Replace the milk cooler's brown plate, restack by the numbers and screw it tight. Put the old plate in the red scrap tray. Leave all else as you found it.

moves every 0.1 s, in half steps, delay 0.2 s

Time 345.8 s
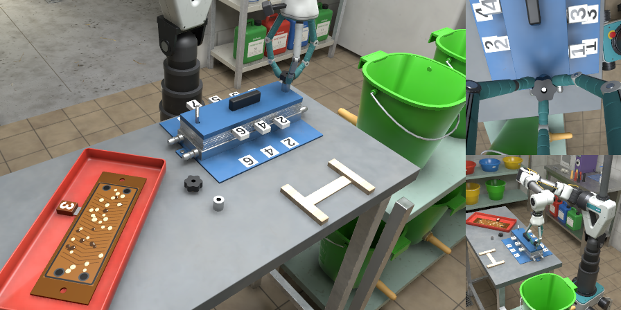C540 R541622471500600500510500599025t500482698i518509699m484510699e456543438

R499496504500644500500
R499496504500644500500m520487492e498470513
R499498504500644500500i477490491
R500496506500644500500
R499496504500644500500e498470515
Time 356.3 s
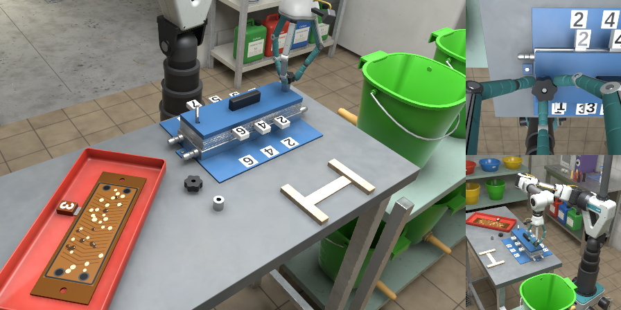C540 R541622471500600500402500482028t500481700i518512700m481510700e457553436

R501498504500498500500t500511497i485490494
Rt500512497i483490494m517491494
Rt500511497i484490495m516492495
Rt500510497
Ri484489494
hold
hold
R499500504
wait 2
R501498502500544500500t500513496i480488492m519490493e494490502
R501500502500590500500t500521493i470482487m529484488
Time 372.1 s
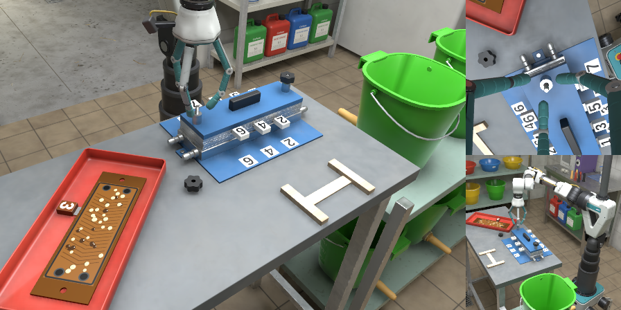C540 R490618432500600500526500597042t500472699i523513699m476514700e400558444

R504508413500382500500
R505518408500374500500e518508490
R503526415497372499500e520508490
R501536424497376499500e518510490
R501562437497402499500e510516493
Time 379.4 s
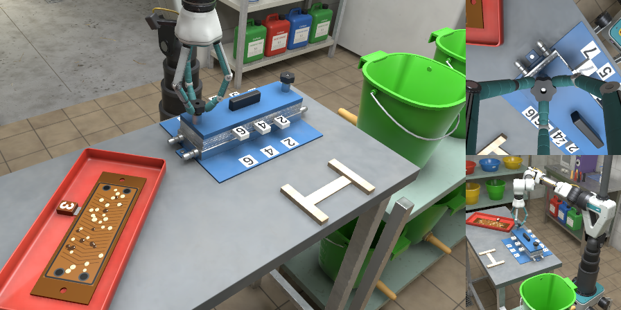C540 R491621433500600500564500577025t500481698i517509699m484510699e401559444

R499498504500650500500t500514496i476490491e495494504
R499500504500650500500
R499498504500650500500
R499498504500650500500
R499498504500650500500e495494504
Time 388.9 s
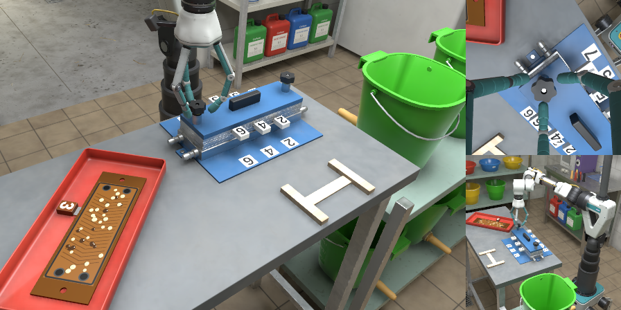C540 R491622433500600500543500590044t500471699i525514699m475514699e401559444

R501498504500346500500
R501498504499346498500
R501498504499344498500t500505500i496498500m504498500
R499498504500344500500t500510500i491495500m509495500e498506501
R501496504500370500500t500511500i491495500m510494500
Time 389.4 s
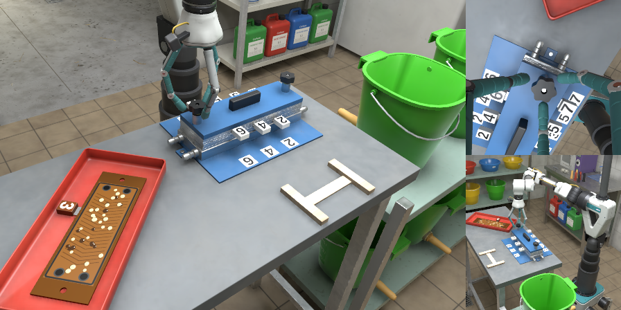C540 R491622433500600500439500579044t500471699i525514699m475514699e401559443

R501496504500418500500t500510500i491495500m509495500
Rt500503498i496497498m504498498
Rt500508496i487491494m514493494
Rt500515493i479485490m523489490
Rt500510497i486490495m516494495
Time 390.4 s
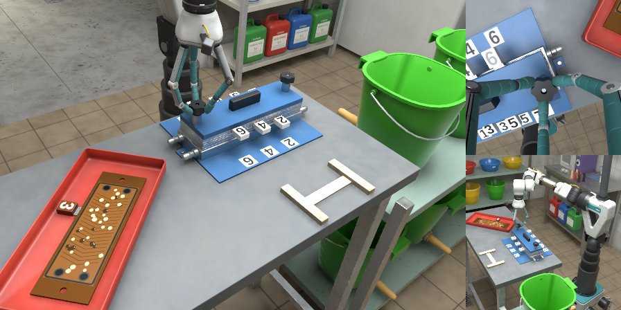C540 R491622434500600500406500534026t500481698i518510699m483510699e401560443

R498496501500644500500t500514496i479488492m520489492e493494504
R498496501500646500500t500515495i478488491m521488491
R499496503498646501500
R499496503498646501500
R497496503500646500500e495498504
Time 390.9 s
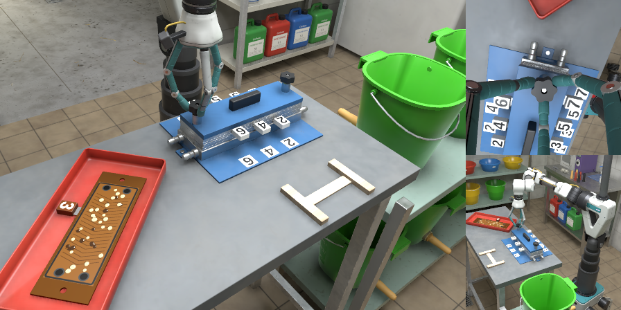C540 R491622433500600500475500597025t500482698i517510699m484510698e401559444

R497496503500646500500
R497496505500646500500t500512496i480489492m518489493
R497496505500646500500t500514496i478487491m521488492
R497496505500646500500e497496503
R499496504500646500500
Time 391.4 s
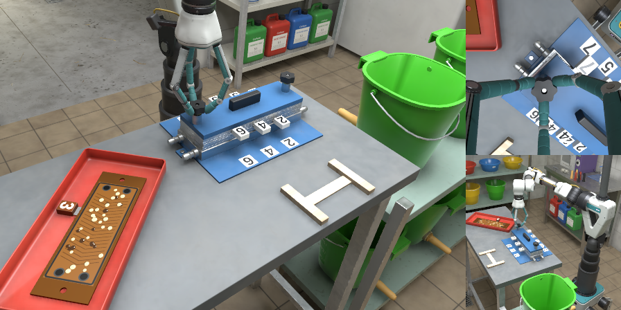C540 R491622433500600500570500571025t500482698i517510699m484510698e400559444

R499496504500646500500i477488491
R500496506500646500500
R500496506500646500500t500508498i484492494m513492495
R500496506500646500500e497494503
R499496504500646500500
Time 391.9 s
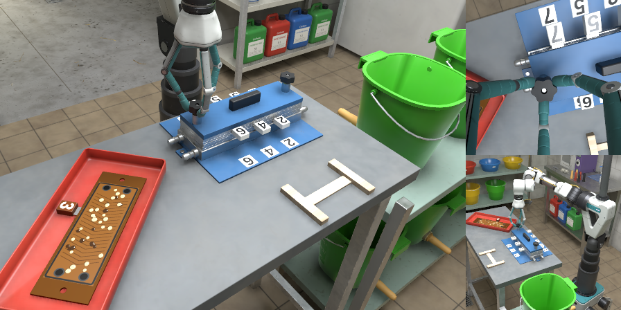C540 R491622433500600500597500476025t500482698i517510699m484510698e400558444

R501496504500646500500
R501496504500646500500t500511497i482491493m516491494
R501496504500646500500t500509497i484492494m514493495
R501496504500646500500e499494503
R501496504500646500500
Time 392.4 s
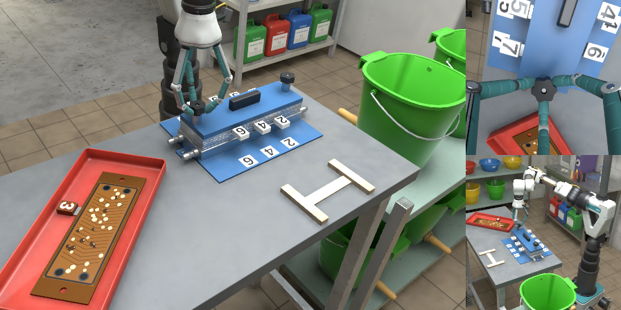C540 R491622434500600500530500404026t500481698i517510699m484510698e400557444

R501496504500646500500
R501496504500638500500t500507499i488494496m510494497
R501496504500600500500t500502500i496498499m504498499
R501496504498552501500t500499500i501500500m499500500
R501496502498514501500i501501500m499501500
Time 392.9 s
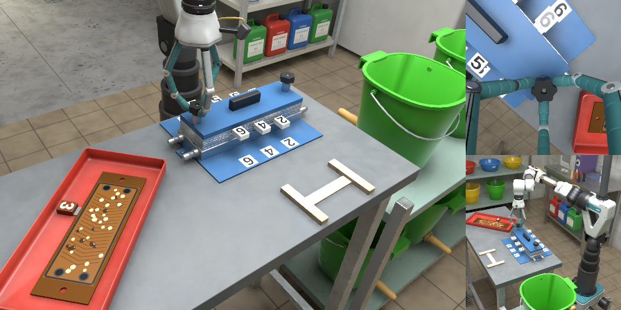C540 R491622434500600501435501424026t500481698i518510699m483510699e400556444

R501496502498484501500t500498500i501501500m498501500
R501496502500440500500t500498500i501501500m498501500e494502502
R499498504500396500500t500494500i504503500m495502500
R499498504500366500500t500494500i505503500m495502500
R499498504500352500500m496502500e498506501
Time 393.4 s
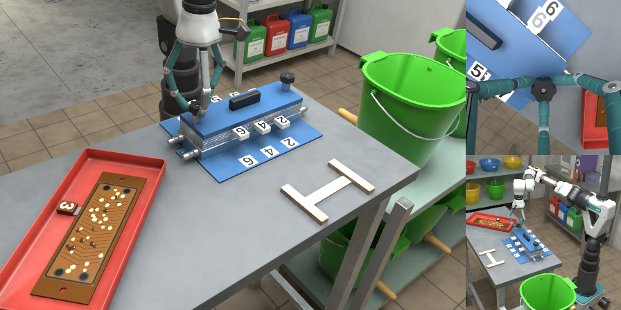C540 R491622434500600500438500421032t500478699i520511699m481512699e401556444

R499496503500348500500t500497501
R499496503500346500500m499500501
R499496503500344500500
R499498503500344500500m499500500e496510499
R499498503500344500500
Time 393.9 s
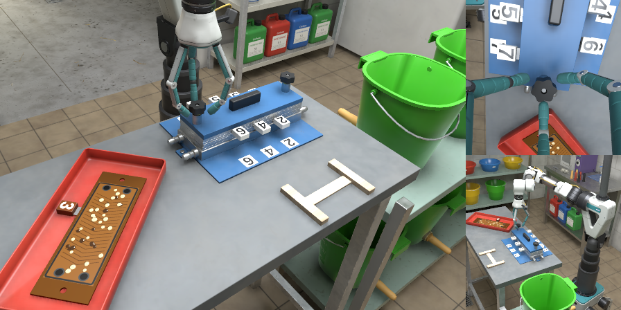C540 R491622434500600500537500407044t500471699i525514699m476514700e400557444

R499498503500344500500
R499498503500344500500e496504501
R501498502500346500500
R501496502500346500500
R501496502500346500500
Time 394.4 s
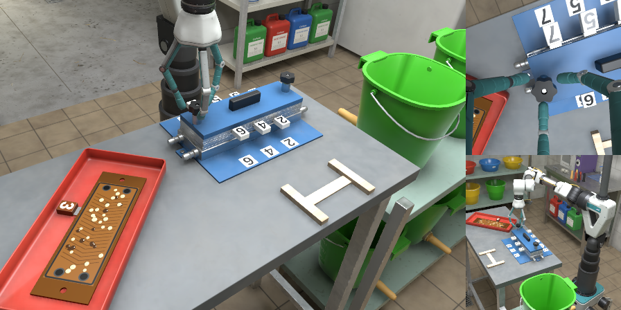C540 R491622434500600500600500491044t500471699i525514699m475514699e400558444

R501498502498344501500e498504501
R501498502500344500500
R501498504500344500500
R501496504500344500500
R501498502500346500500e498504501
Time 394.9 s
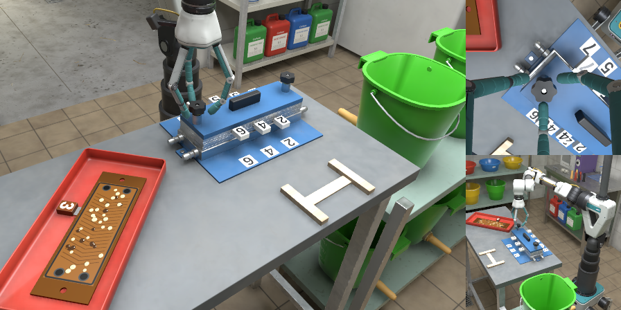C540 R491622433500600500554500584044t500471699i525514699m475514699e401559444

R501496502499346498500
R501496504499346498500
R501496504499344498500t500503500i498499500m502499500
R501498504500344500500t500508500i494496500m507496500e500504500
R501498504498352501500t500512500i490495500m510494500
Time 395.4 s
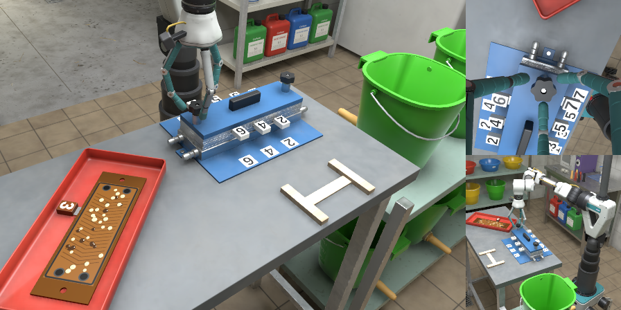C540 R491622433500600500450500586044t500471699i525514699m475514699e401560444

R501496504498394501500t500512500i490495500m510494500
R499498504500440500500t500502499i497499499m504498499
Rt500507496i489492495m513494495
Rt500515493i481486491m521490491
Rt500517494i480485491m522490491
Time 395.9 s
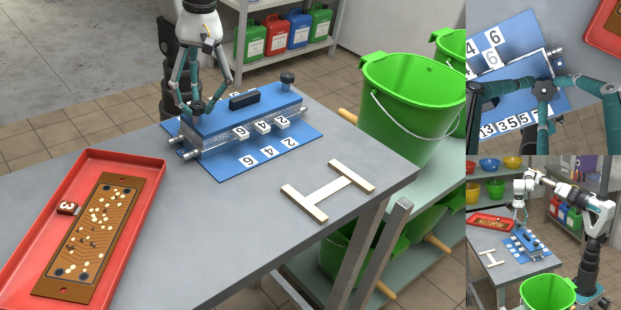C540 R491622433500600500403500525028t500480700i517512699m481510700e401560443

hold
R501496502500526500500
R501496502500568500500
R501496502498610501500
R501496502498632501500e494500502
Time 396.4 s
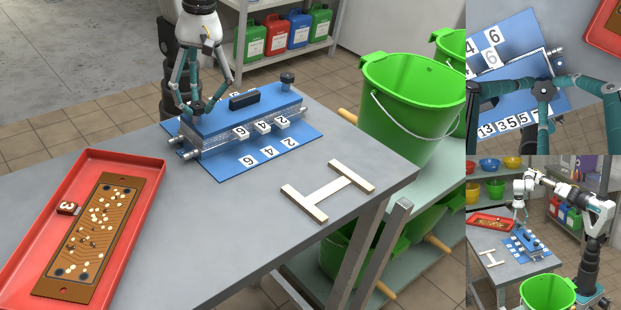C540 R491622434500600501405500530025t500481698i517510698m484510699e401560443

R499496503498642501500t500510497i487491495m513493495
R498496501500644500500t500512497i484489494m515492494e493494504
R498496501500646500500t500510497i486491495m513493495
R499496503500646500500t500511497m514492495
R499496503500646500500t500513496i483489493m517490493
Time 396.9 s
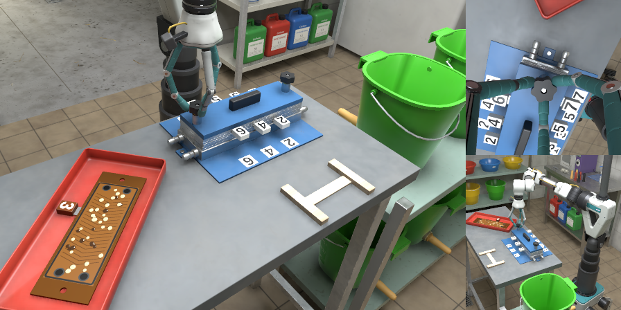C540 R491622433500600500467500594026t500481698i517510698m483510699e401560443

R497496503500644500500t500515495i480487492m519489492e495496504
R497496503500644500500t500510497i486491495m513492495
R497496505498646501500t500510497i485490494m514492495
R497496505498646501500t500512496i483488493m517490493
R499496504500646500500t500514495i480487491m519488492
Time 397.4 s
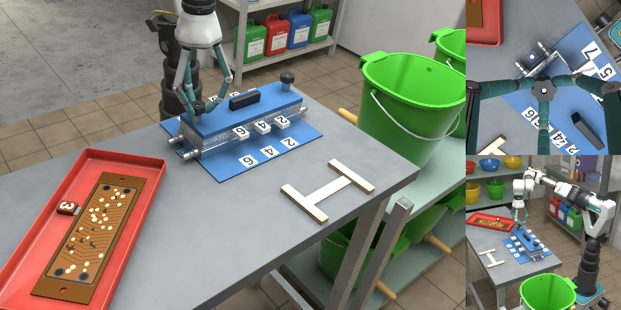C540 R491622433500600500563500577026t500481698i518510699m484510699e400559444

R499496504500646500500t500515495i479486491m520488492e497494503
R499496504500646500500
R499496504500644500500t500509498i486491495m512492496
R500496506500644500500
R500496506500644500500m512492495e497496503
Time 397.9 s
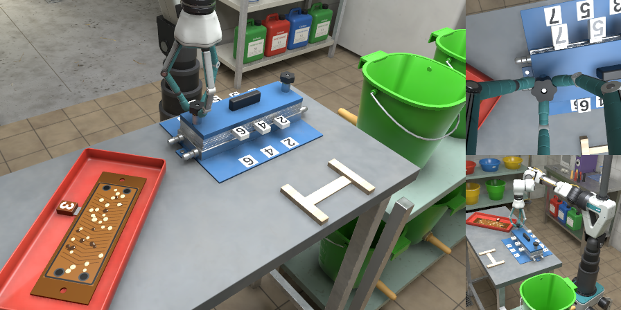C540 R491622433500600500599500485025t500482698i518509698m484510698e400558444

R500496506500646500500t500510497
R501496504500646500500
R501496504500646500500t500511496i483489493m515490494
R501496504500646500500t500513496i481488492m518489493e496500501
R501496504500646500500t500509497i486491494m513492495
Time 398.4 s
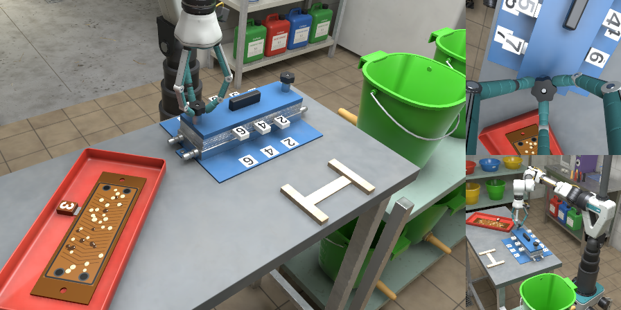C540 R491622434500600500539500408026t500481698i518510698m483510698e400557444

R501496504500646500500
R501496504500646500500e495494504
R501496504500620500500t500505499i493495498m506496498
R501496504498574501500t500501500i500500501m500500501
R501496504498530501500t500499500i500501500m499500500
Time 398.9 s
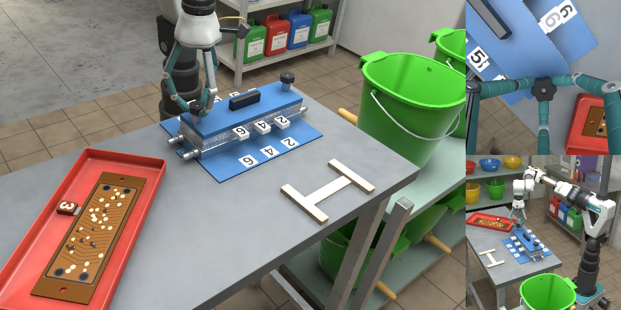C540 R491622434500600501441501419026t500481698i518509698m484510698e400557444

R501496504498500501500t500498500i501501500m498500500
R501498502500466500500i501501499m498500499
R499498503500422500500t500497500i502501500m498501500
R499498503500386500500t500494500i504503500m495503500
R499496503500366500500t500494501i504503501e494512500
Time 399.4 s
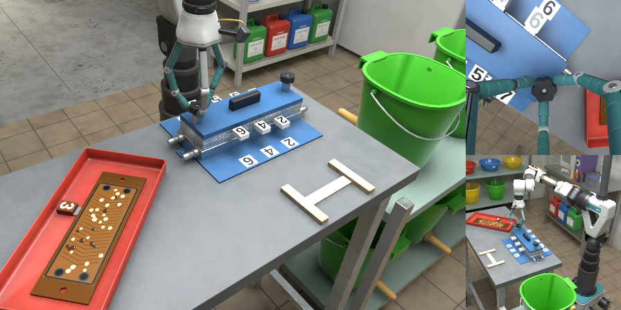C540 R491622434500600500432500426031t500479699i520511698m481511699e401555444

R499498504500358500500m496502501
R499496504500356500500t500498501i502501501
R499498504500356500500t500499500e494504502
R499498503500356500500m499500500
R499496503500356500500
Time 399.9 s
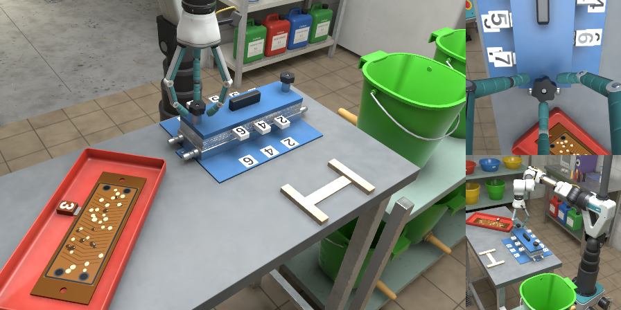C540 R491622434500600500520500402044t500472700i524514700m476514700e400557444

R499498503500354500500
R501498502500354500500e498506501
R501498502500354500500
R501496502500356500500
R501496502500356500500
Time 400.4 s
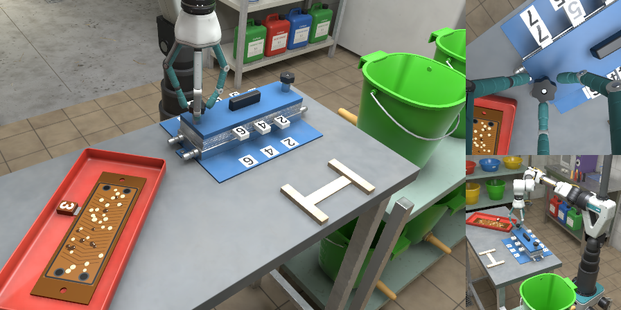C540 R491622434500600500594500466044t500471699i525514700m475514700e400558444

R499498503500356500500e498504501
R501498502500354500500
R501498502498354501500
R501496502498354501500
R501498502500356500500e496510499
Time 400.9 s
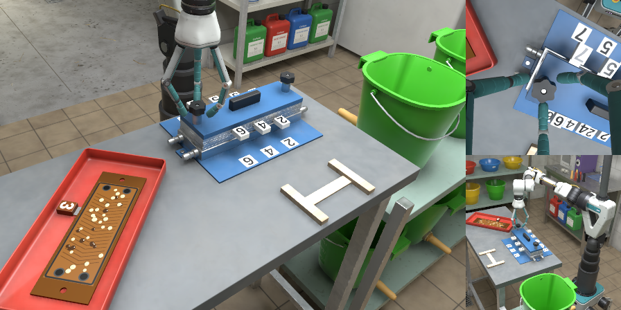C540 R491622433500600500578500563044t500471699i525514700m475514700e400559444

R501496504500356500500
R501498504500356500500
R501498504500356500500e494502502
R501498504500354500500
R501496504500354500500
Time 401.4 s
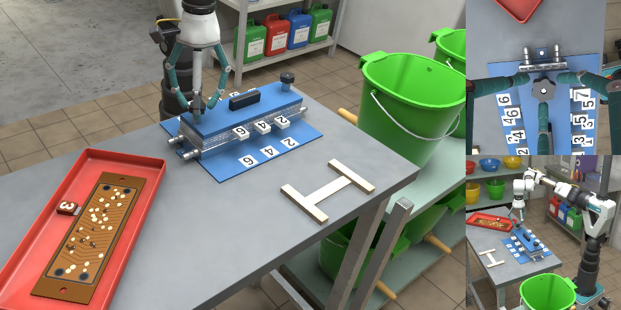C540 R491622433500600500487500599044t500471699i525514700m475514700e401560443

R501496504499354498500t500505500i495497500m505497500
R501498504499356498500t500511500i490494500m510494500
R501498502500380500500t500512500i489494500m511494500e494504502
R499498504500424500500t500501500i498499499m502499499
R501496504500464500500t500503498i493496497m507496497
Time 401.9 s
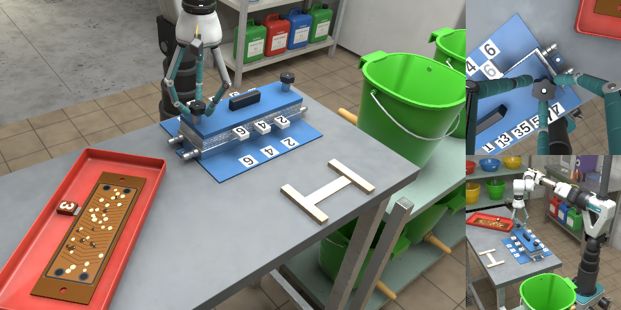C540 R491622433500600500408500540031t500479699i519511700m481511700e401561443

Rt500511495i484489493m516492493
Rt500514495i480488492m520489492
Rt500510497i484491494m515492495
R501496502498508501500t500512496i481489492m518490493
R501496502498546501500t500520493i472483487m528485488
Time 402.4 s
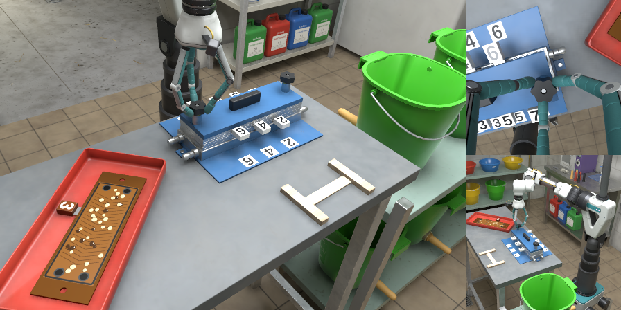C540 R491622434500600500402500517026t500481698i517510699m483509699e401560443

R501496502500588500500t500521492i470482486m530483487
R501494502500622500500t500522492i469482485m531483486
R501494502500638500500t500522492i468481485m531482486e494500502
R501494502500644500500i467481484m532481485
R501494502498644501500t500523491i466481483m532480484
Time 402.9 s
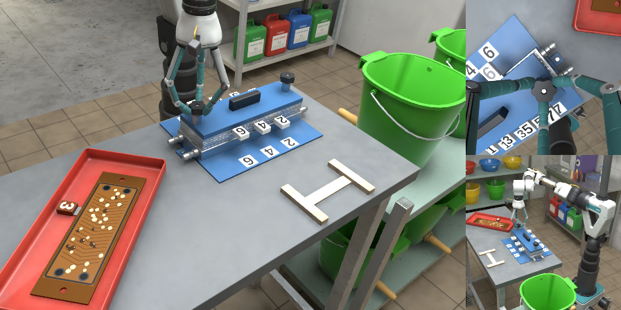C540 R491622433500600500421500561025t500482698i517510699m484510698e401560443

R499496503498644501500t500524491i465480483m533480484e493494504
R499494503498644501500i464480482m534480483
R499494503500644500500t500525491
R499494503500644500500t500525490i463479481m535479482
R499494504500646500500t500526489i462479480m536478481e494502502
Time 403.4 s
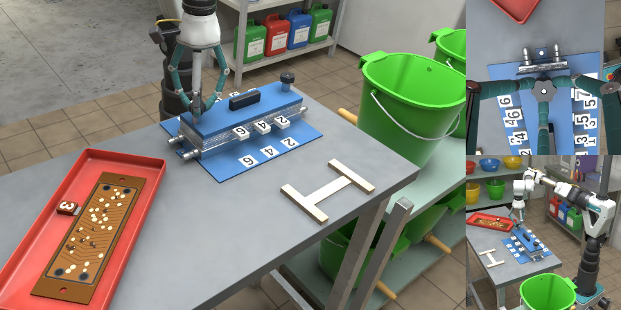C540 R491622433500600500510500599024t500482698i517510699m484510698e401559443

R499494504500646500500i461478480m537478481
R499494504500646500500t500527489i460478479m537478480e495496504
R499494504500644500500t500528489m538477480
R499494504498644501500
R501494504498644501500e501494502
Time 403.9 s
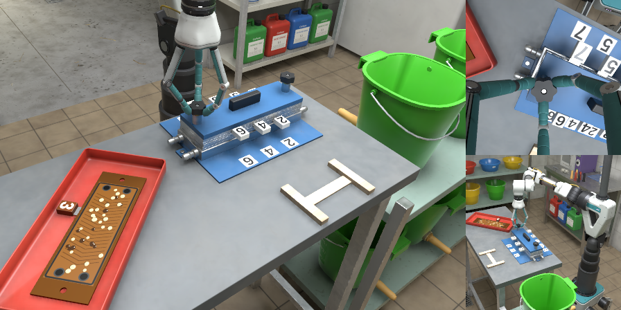C540 R491623433500600500590500543024t500482697i516510699m484509698e400559444

R501494504500644500500
R501494504500644500500
R501494504500644500500
R501494504500646500500e499494503
R501494504500646500500
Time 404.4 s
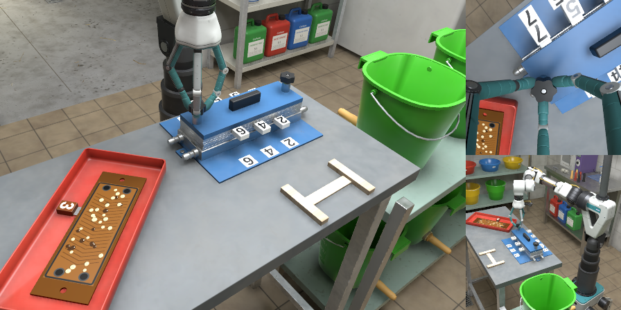C540 R491623434500600500584500446024t500482697i516510699m484509698e400558444

R501494504500646500500
R501494504500644500500
R503494503500644500500e498500501
R503494503500644500500
R503494503500644500500e499492503
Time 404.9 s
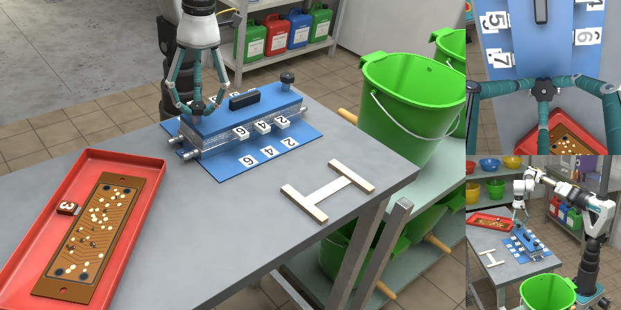C540 R491623434500600500497500400024t500482697i516510699m484509698e400557444

R503494503500644500500t500527489i459479478m538477479
R503494501500638500500
R503494501500600500500
R501494502500556500500
hold
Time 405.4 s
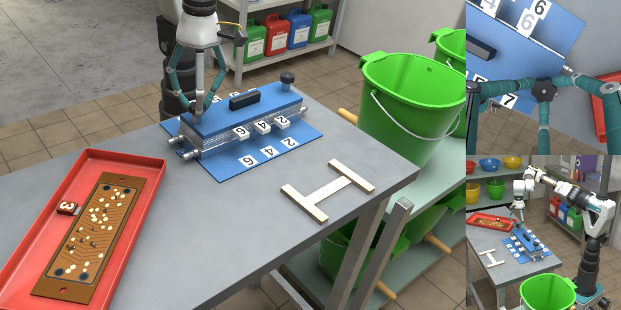C540 R491623434500600500415500447024t500482697i517510699m484510698e401556444

hold
Rt500527490i457481478m537474479
hold
Rt500514496i477490492m519486492
R501494502499498498500t500500499i500499500m501500500
